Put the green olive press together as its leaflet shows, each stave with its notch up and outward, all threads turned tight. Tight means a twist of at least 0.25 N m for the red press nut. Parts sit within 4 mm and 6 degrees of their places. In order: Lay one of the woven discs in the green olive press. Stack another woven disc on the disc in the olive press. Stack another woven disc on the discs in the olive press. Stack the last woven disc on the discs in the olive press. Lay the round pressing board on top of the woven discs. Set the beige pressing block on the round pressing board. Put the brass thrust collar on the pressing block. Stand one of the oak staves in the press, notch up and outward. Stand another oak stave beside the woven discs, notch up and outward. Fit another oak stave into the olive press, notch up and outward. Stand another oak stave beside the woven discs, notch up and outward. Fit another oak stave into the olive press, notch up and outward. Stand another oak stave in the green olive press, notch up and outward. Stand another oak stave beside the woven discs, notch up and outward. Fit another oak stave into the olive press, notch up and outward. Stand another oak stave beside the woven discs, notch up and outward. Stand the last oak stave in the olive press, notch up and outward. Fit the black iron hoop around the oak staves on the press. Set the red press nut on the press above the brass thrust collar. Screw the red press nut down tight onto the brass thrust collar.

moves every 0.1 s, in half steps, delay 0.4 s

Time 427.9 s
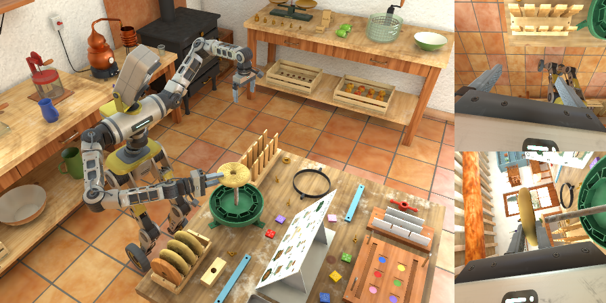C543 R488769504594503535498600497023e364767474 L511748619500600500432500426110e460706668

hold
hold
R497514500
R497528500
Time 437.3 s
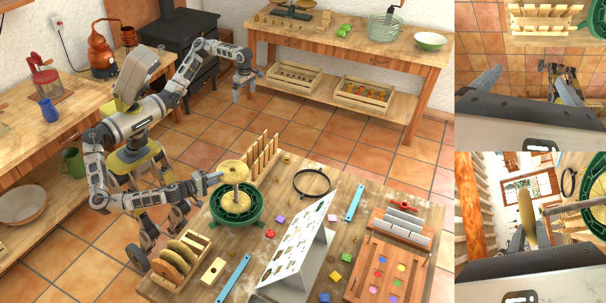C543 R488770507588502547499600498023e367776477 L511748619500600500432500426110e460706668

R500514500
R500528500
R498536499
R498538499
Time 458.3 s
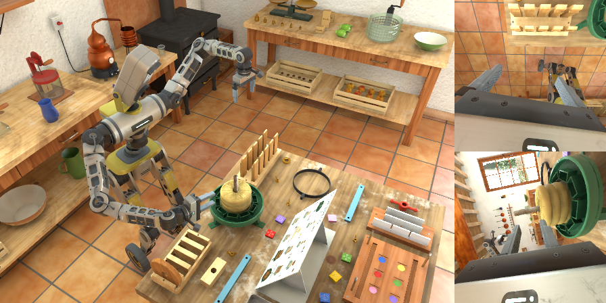C543 R475789491576518563490598483040e364779478 L511748619500600500432500426110e460706668

R413520396440500535500
R413518393440500535500
R413516393439500534500
R415514397440500532500
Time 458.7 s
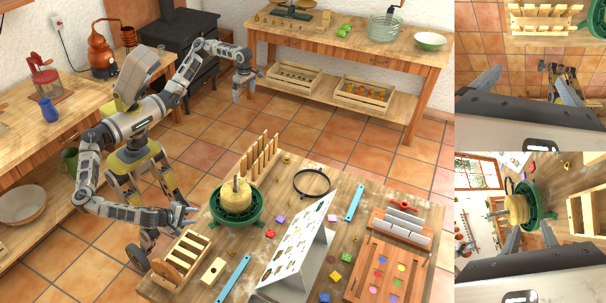C543 R457793470566560546469577444040e354764471 L511748620500600500432500426110e460706668

R427514411448500528500
R442516428460500522500
R464526455475500516500
R483532479487500507500e494502498
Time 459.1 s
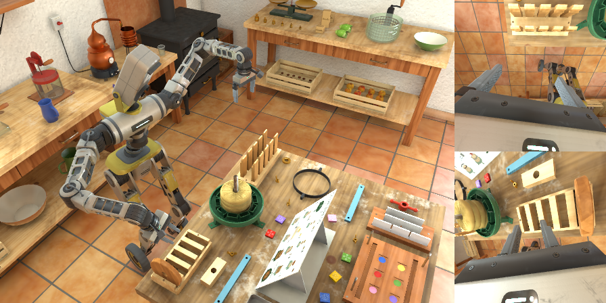C543 R438797448547588512453536419040e346755470 L511748619500600500432500426110e460706668

R495524494e496502499
Re498500499
hold
hold
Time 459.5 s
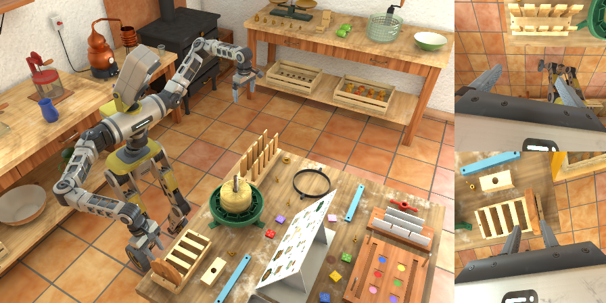C543 R425801433531594485450502414040e342752470 L511748620500600500432500426110e460706668

hold
hold
R508522496
R516544492
R517552491
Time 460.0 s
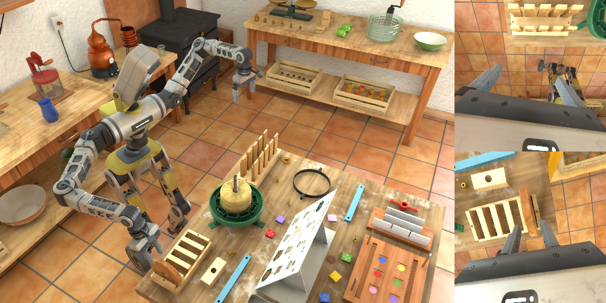C543 R424804432530594483450500413040e341753470 L511748620500600500432500426110e460706668

R513544493
R506526495
hold
hold
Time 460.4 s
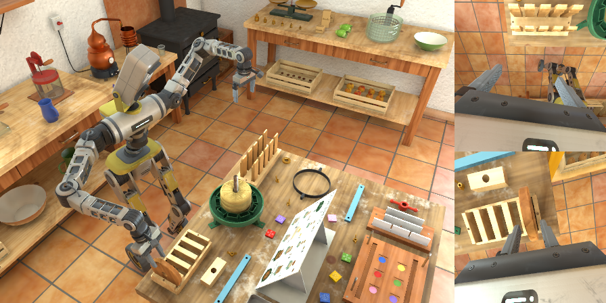C543 R426810431530594483450500413040e343754470 L511748619500600500432500426110e460706668

R502498501500500500460
hold
R500500500
hold
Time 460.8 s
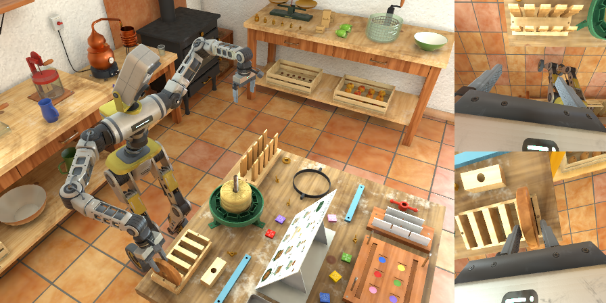C543 R427815430530594483450500413040e346757470 L511748619500600500432500426110e460706668

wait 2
R500468500
R500432500
R504398501
R507390508504498498500
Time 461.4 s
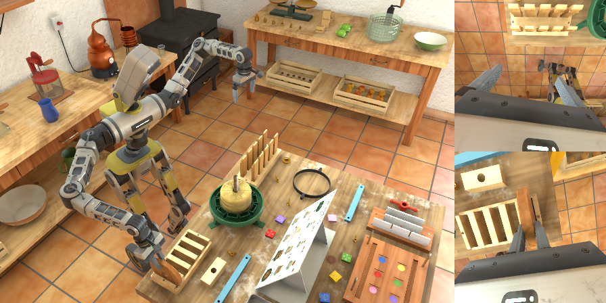C543 R428815430530594483450500413020e346757470 L511748620500600500432500426110e460706668

R523406530518496493500
R539434555533496487500
R560452583547494481500
R573454602558492477500
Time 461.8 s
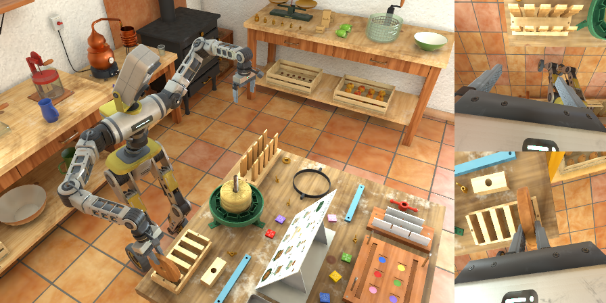C543 R428803430530594483450500414020e346752470 L511748619500600500432500426110e460706668

R579452611564490476500
R580450612565490474500e548516509 Le498500499
R580448612566492473500
R579446611566492473500
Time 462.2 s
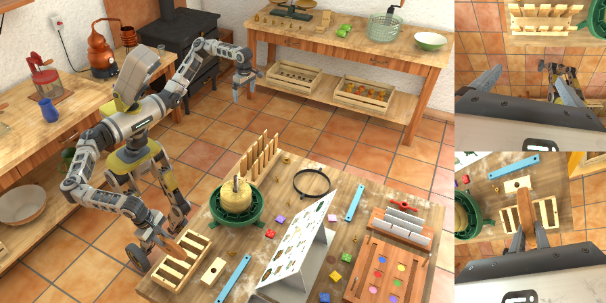C543 R436787441539592505454524415020e351749470 L511748619500600500432500426110e460706668

R576444608568490474500
R575446606565492474500
R573456599558498477500
R569470591550508478500
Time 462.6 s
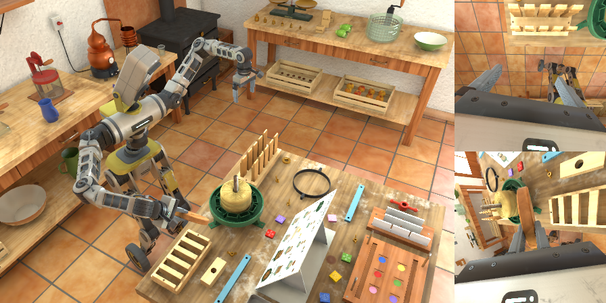C543 R453776464553570548469569434020e362752472 L511748619500600500432500426110e459706668

R566490578536520480500
R562510567524530485500
R558524562517536488500
R556530558513538490500
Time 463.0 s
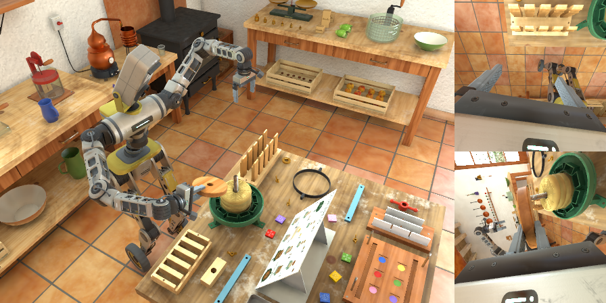C543 R470766486560530574487595472020e373762476 L511748619500600500432500426110e459706668

R546526548509532492500
R533518536506524495500
R515510519
R504504508501504498500
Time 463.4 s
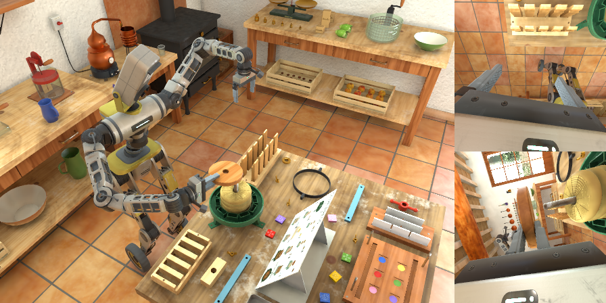C543 R484767501576507565496600494020e372774479 L511748619500600500432500426110e459706668

hold
hold
R498514499
R497528498
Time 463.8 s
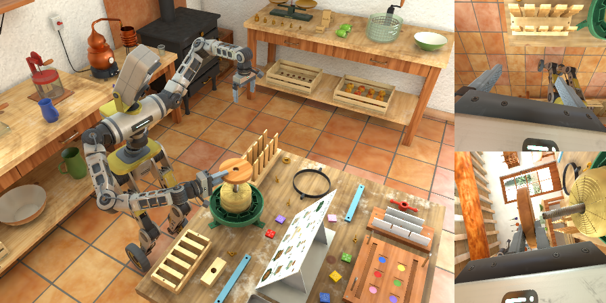C543 R492771509586501550499600500020e372780481 L511748620500600500432500426110e459706668

R497540498
R498544499
R500560500501500498500
R500574500
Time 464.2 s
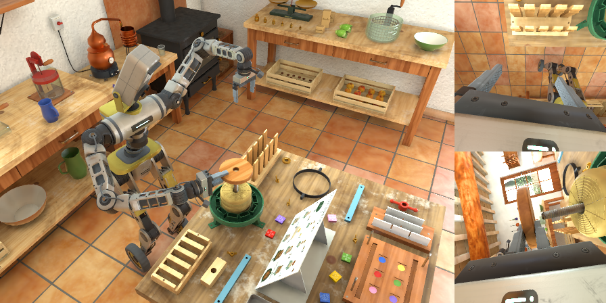C543 R491772509587501550499600500020e372781481 L511748620500600500432500426110e459706668

R500574500
R500558500
R499532502
hold
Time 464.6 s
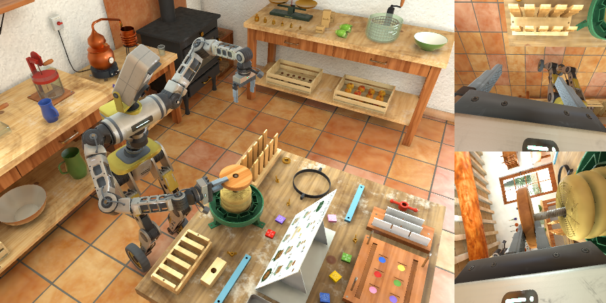C543 R491782509587500550500600500020e372787484 L511748620500600500432500426110e459706668

R500500500
hold
R500498500500500500510
R500494500500500500506
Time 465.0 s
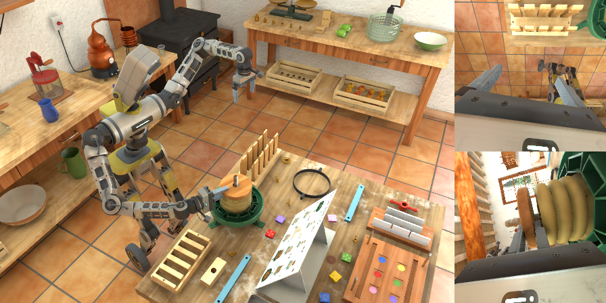C543 R491795509587500550500600500020e372795489 L511748619500600500432500426110e459706668

R500494500
hold
R500500500
hold
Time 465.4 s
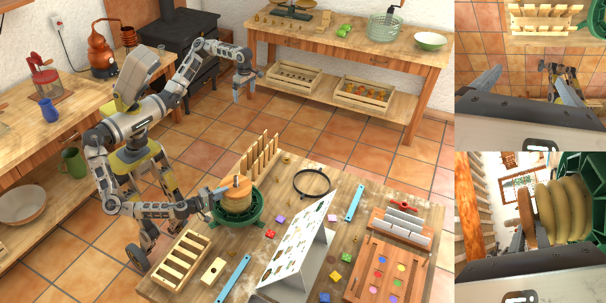C543 R491794509587500550500600500030e372794489 L511748619500600500432500426110e459706668

hold
hold
hold
hold
R483498489
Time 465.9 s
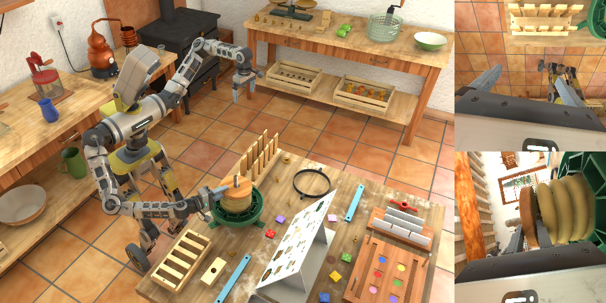C543 R491794509587500550500600500026e372794489 L511748619500600500432500426110e459706668

R467496480
R461494475
R463486476
R467460480
R470436487496498502500
R456438489485492513500
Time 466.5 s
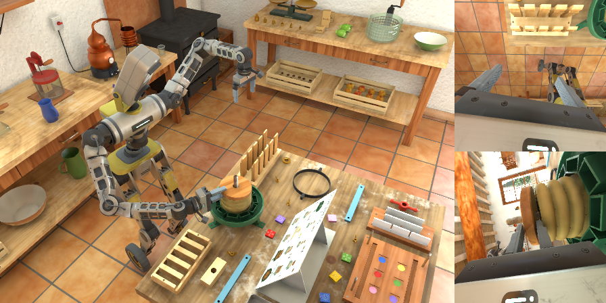C543 R488794507587500550499600500026e368794487 L511748620500600500432500426110e460706668

R435456486471488528500
R410472479456484542500
R388484475445480551500
R375488470441478558500
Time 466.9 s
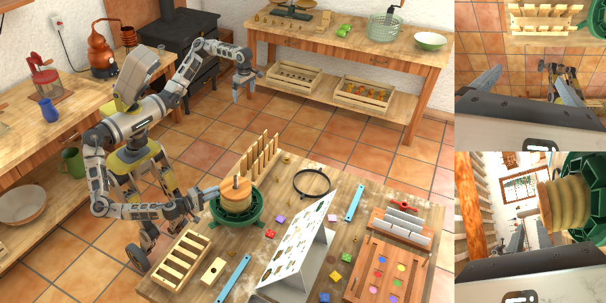C543 R481786503586501550499600499026e361790482 L511748619500600500432500426110e459706668

R367486466438478561500
R364484461437478563500
R362480460437476563500e481414505
R365476459438478561500
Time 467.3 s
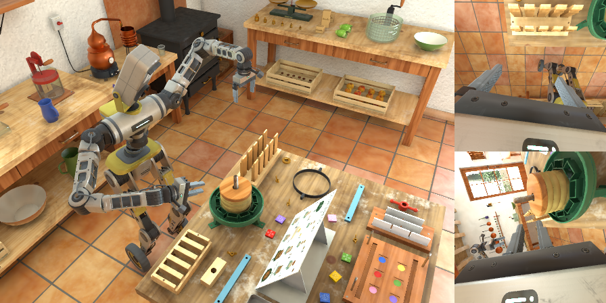C543 R462779499575539553474592470026e349765471 L511748619500600500432500426110e459706668

R372474460442484559500
R387472466455506552500
R407472474470532540532
R426472481485564526500
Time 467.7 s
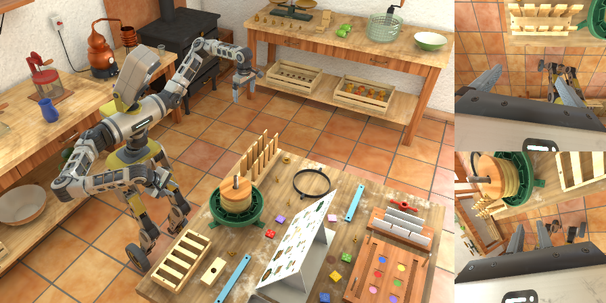C543 R434776492539586534449551431026e342745470 L511748619500600500432500426110e459706668

R443474489495590514500
R450476492499602504500e461488508
R454476495502606501500e457488510
R454474495502606501500
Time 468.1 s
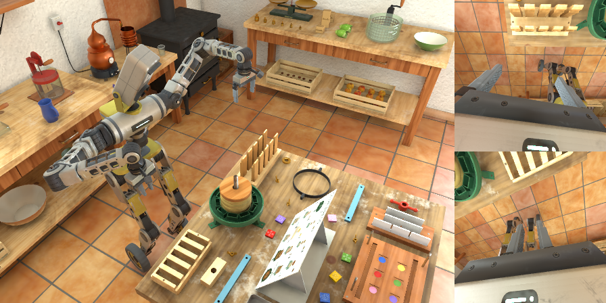C543 R410770485505600503434506425037e338735472 L511748620500600500432500426110e459706668

R456476494502606501500
R459478494500598500500
R464480495499588502500
R472484497500568503500
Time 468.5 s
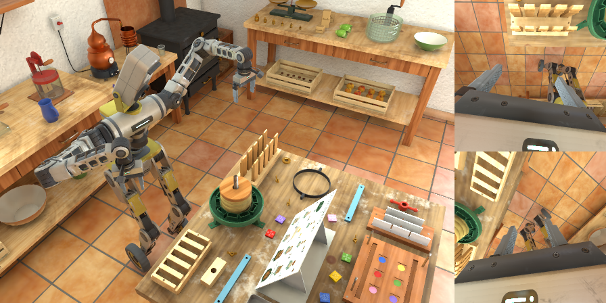C543 R398764483501600500401501486058e330732474 L511748620500600500432500426110e459706668

R480490497502548501500
R488494499500524500500
R497498500500508500500
hold
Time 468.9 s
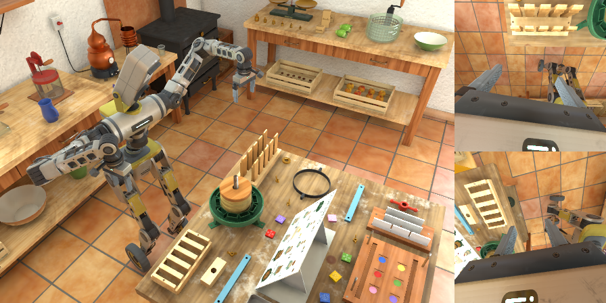C543 R389759482500600500416501555058e323732476 L511748619500600500432500426110e459706668

hold
hold
hold
hold
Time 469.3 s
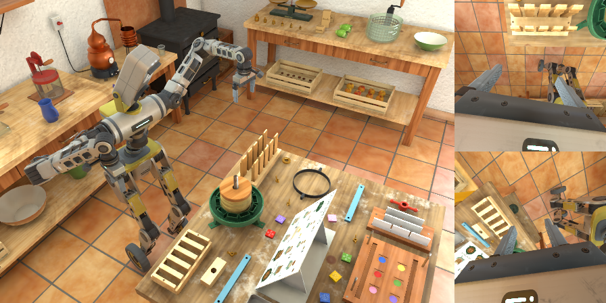C543 R387758482500600500431500572058e321732477 L511748620500600500432500426110e459706668

L500500503
L501502506497498500500
L501502508496498499500
L503504512494498498500
L502506517491496498500
L501508518490496500500
